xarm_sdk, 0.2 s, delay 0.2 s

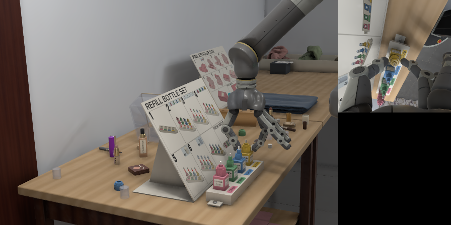R 383 272 93, 0 0 -100, -97 -24 0, 32, tips 0 -28 176, 30 122 159, 0 26 178, -30 121 160. Base. Camera -64 1630 543, 45 -86 -24, -89 -46 -3
arm.set_servo_cartesian([382.6, 272.0, 93.2, 179.9, 0.1, -76.4])
arm.set_gripper_position(176)
arm.move_thumb(0.0, -28.5, 175.5)
arm.move_index(30.3, 121.9, 159.1)
arm.move_middle(0.0, 26.4, 178.4)
arm.move_ring(-30.3, 121.4, 160.0)
base.move(0.0, 0.0, 0.0)

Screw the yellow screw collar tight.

arm.set_servo_cartesian([382.6, 272.0, 93.3, 179.9, 0.1, -76.4])
arm.set_gripper_position(121)
arm.move_thumb(0.0, -24.6, 175.5)
arm.move_index(30.3, 124.9, 157.1)
arm.move_middle(0.0, 20.4, 177.4)
arm.move_ring(-30.3, 125.0, 156.4)
